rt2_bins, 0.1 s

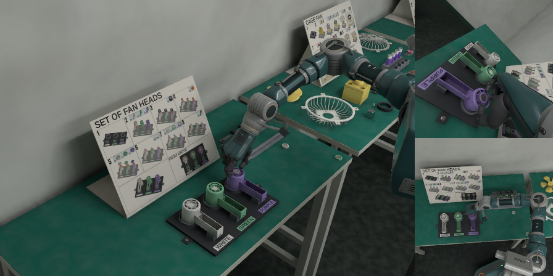R 533 2 67, 5 -3 -100, 34 94 -1, 20, tips 17 23 107, 17 72 107, 6 44 73, -10 41 62, -21 38 57. Base. Camera 241 1186 1035, 26 -78 -57, -93 -36 7

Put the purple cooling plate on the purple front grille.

0 127 127 134 128 128 128 201 128 128 128 128 127 129 128 128 128 128 128 128 128 128 128 128 128 128
